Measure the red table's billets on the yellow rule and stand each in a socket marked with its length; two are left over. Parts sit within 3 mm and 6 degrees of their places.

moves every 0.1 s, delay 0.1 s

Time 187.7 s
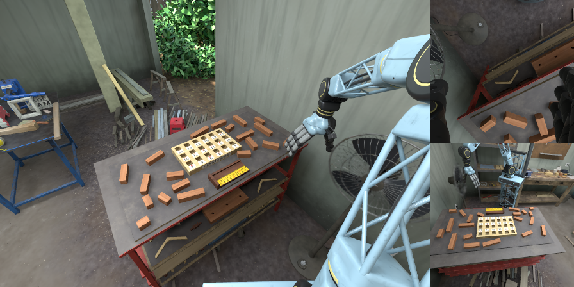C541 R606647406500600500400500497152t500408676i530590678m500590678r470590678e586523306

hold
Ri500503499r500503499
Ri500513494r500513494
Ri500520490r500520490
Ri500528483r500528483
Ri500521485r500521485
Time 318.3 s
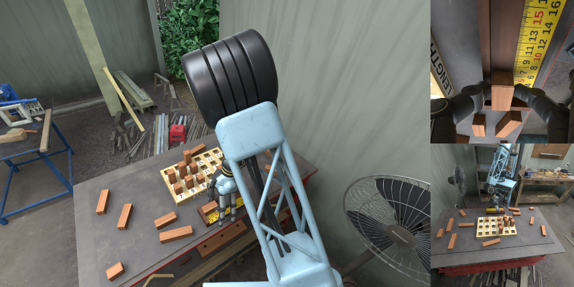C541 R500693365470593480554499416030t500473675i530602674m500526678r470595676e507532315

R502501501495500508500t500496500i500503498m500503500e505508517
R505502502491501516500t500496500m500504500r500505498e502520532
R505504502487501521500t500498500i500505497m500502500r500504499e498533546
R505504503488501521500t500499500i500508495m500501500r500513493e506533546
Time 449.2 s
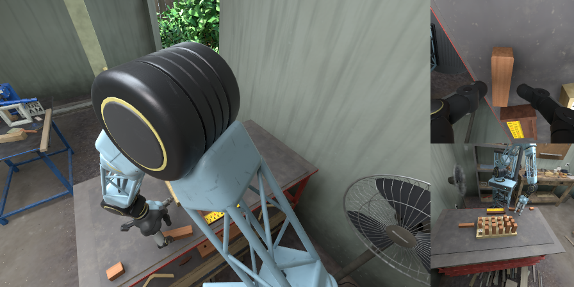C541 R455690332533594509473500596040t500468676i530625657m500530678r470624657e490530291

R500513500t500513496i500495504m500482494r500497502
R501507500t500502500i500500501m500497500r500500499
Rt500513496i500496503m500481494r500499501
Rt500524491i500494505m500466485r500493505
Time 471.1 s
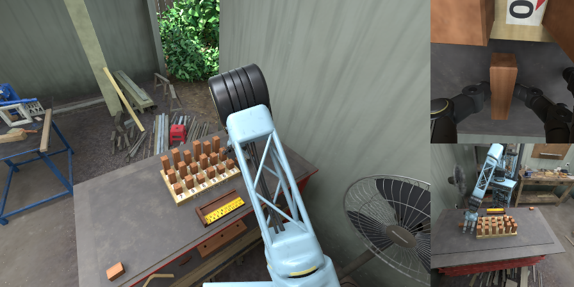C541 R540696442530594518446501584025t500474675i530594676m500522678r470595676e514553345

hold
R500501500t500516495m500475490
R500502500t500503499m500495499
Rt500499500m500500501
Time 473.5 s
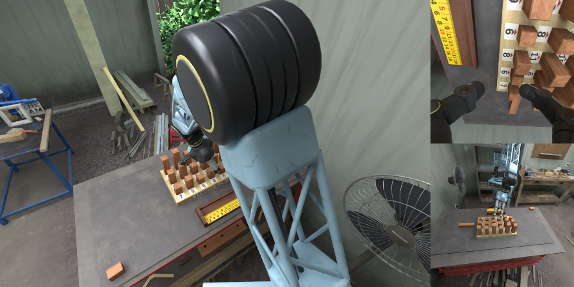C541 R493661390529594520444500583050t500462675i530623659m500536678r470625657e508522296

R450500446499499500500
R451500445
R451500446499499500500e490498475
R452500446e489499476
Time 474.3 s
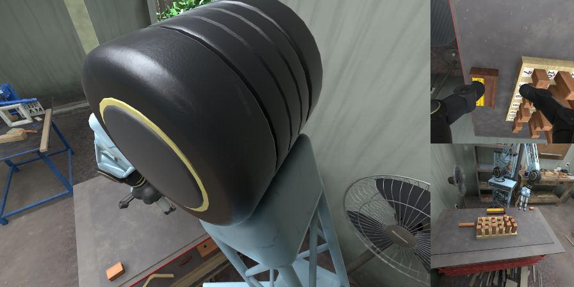C541 R453661345528594521442500581050t500462675i530622659m500536678r470625657e501520275

R451500447
R451502446499499500500
R451507446
R451522446500499501500e467517482
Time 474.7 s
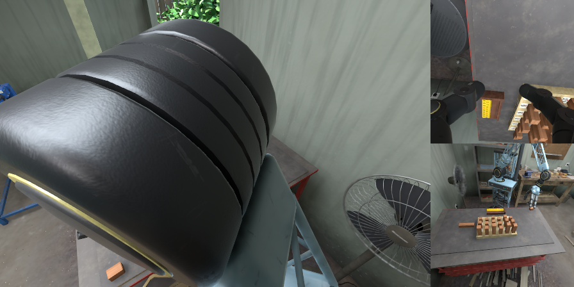C541 R433662322528594521441500580050t500462675i530622659m500536678r470625657e494522268

R453538448500499501500e458524482
R461550456e455529485
R471551469499499501500e460530490
R485539483e473521495
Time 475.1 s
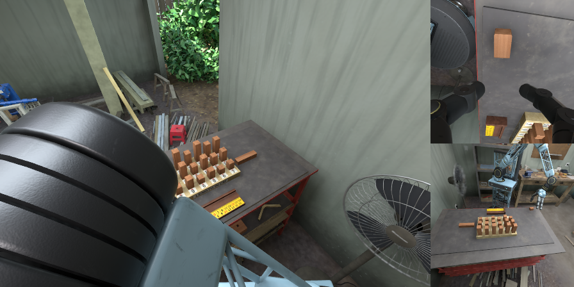C541 R416678303528594521440500580050t500462675i530622659m500536678r470625657e478532261

R495522494e486511500
R500509501
hold
hold
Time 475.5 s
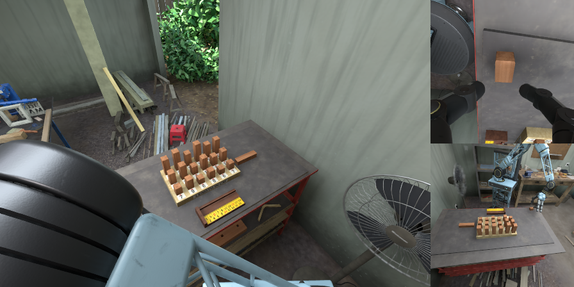C541 R413687300527594521439500580050t500462675i530622659m500536678r470625657e470538260

hold
hold
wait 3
R501504502t500503501i500502498m500496500
R501510502t500506501m500493500
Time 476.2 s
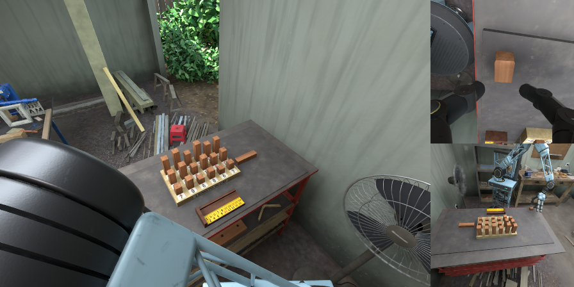C541 R413687300527594521439500580050t500462675i530622659m500536678r470625657e471538260

R500518502t500509500m500490500
R500522501t500511500m500489500
R500520501t500504499m500495499
R500514500500501500500t500513496i500500499m500481493r500495504
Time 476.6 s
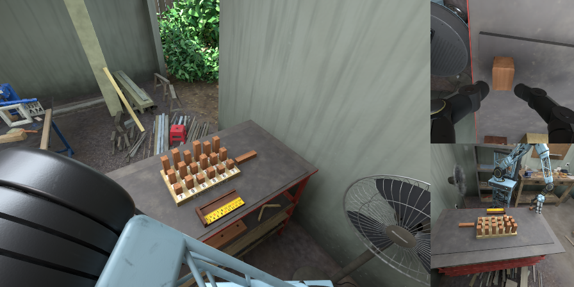C541 R413693300527594521439500580033t500470676i530621660m500526678r470625657e467541261

R501507500t500504499i500503497m500495499r500500501
R501503500t500515496i500501499m500479493r500496504
Rt500526490i500499501m500463483r500493505
Rt500530487i500495504m500456477
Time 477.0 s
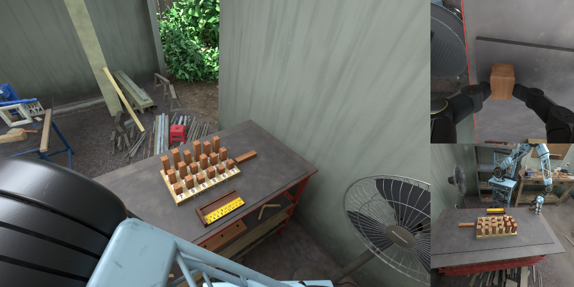C541 R413697301528594520440500580027t500473675i530619662m500523677r470623658e465543261

Ri500493505r500492506
Ri500493505r500492505
R500500500i500494504r500492505
R501494500i500493504r500492505
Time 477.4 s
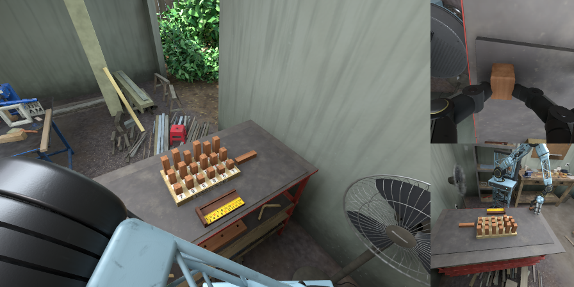C541 R413697301527594520440500580025t500474675i530612667m500522677r470613666e465543261

R502485501500502501500i500494504r500492505
R510469507502509504500i500494503r500492504
R519459514503520508500i500495503r500492504
R532466523504534513500r500493504
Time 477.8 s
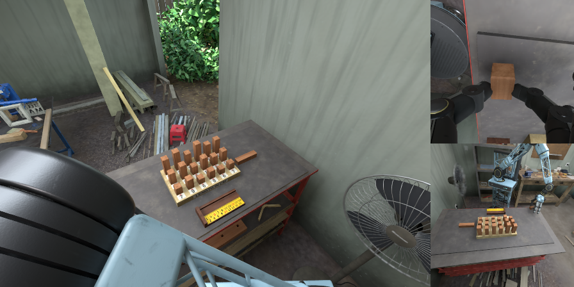C541 R415691301527594520444498583025t500474675i530605672m500523677r470602672e469539261

R542481530504545516500i500496502r500495503
R547493534503551516500
R549497536501553515500
R549499536499554514500i500498501
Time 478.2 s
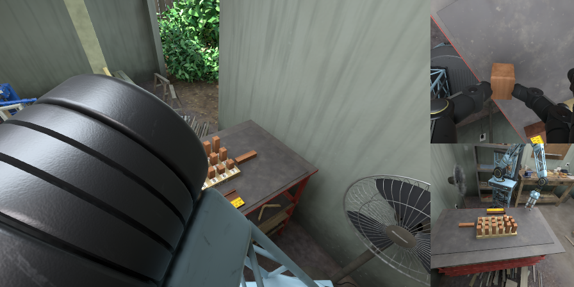C541 R429681313516598513501487599025t500474675i530599675m500523677r470596676e485527263

R549500536498555514500
R549499535496555512500e525490518
R549499535494554511500
R548500535492554509500
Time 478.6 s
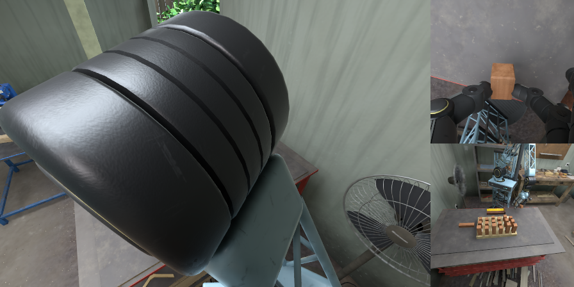C541 R449681327502600502573497568025t500474675i530598675m500523677r470595676e496522271

R549500536491554507500
R549500536489554506500
R549500535487553505500
R548500535484553504500
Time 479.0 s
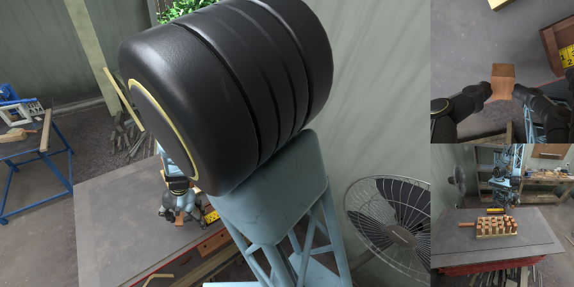C541 R469681342488599493599512496025t500474675i530598676m500523677r470595676e504520282

R547500534483551503500
R542503531484545502500
R535508526486536501500e491516534
R521519516491522500500
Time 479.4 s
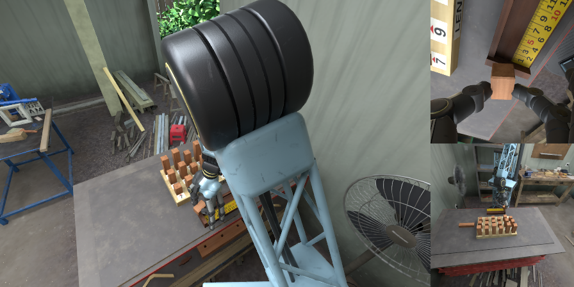C541 R487681355475595484570507429025t500474675i530598676m500523677r470595676e506523296

R509527507496510499500
R503525501
R501517500500500500500
R500508500
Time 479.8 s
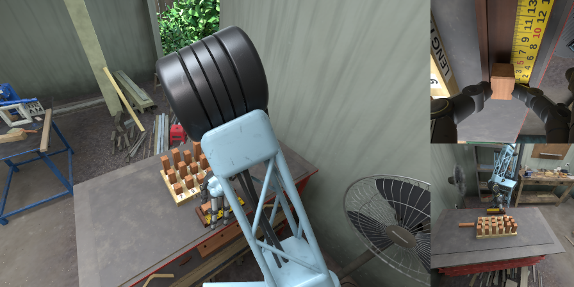C541 R493690359471594481553499415025t500474675i530598676m500523677r470595676e501530307

hold
hold
hold
hold
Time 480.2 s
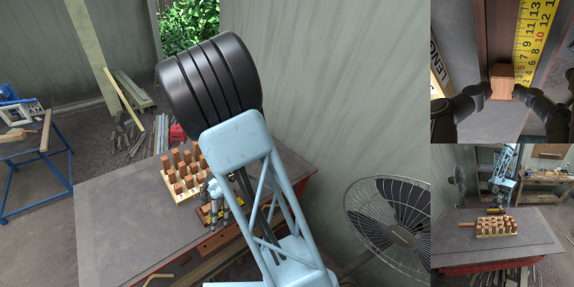C541 R493692360471594481554500416025t500474675i530598676m500523677r470595676e500532309

R496500500500501500500t500522491i500499500m500466484
R492501500t500508497m500488496
R493501500t500499500i500501500m500500501
R497500500499500499500i500501500m500501500
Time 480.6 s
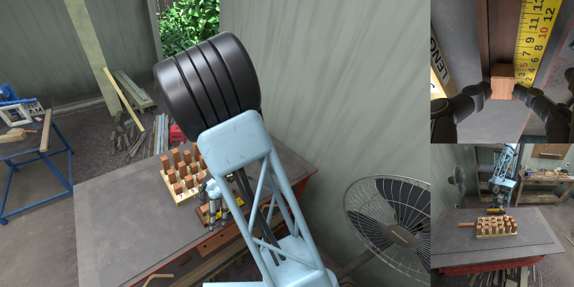C541 R491693360471594481553500415027t500474675i530596676m500523677r470595676e499532308

Rt500499500
R500500500500500500500m500500499
Rt500497500m500501499
Rt500496500m500502500
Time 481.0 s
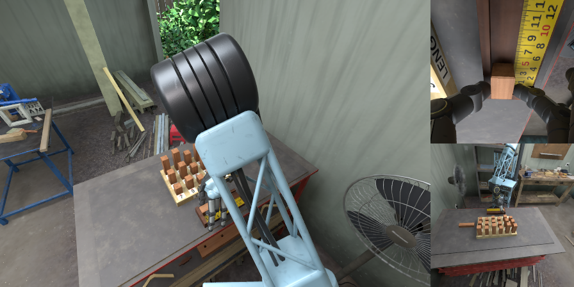C541 R491693360471594481553499415031t500472675i530598676m500526678r470595676e499532308

Rm500502500
Rt500499500i500509495m500503500r500510495
Rt500501501i500527481m500500501r500529481
R501502500500500501500t500504501m500496501
